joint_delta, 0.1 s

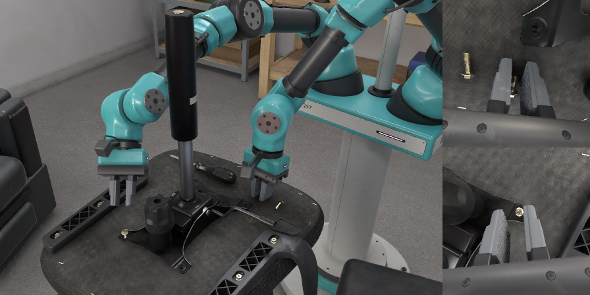R joints -6 71 41 9 39 132, 923 -117 873, 48 43 -76, 68 -74 1, 19. L joints -20 54 106 -51 29 -112, 639 25 808, 13 1 -99, 4 -100 0, 14. Camera 1319 519 1450, -63 -57 -53, -67 74 0

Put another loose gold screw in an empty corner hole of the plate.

L502503500494497505500
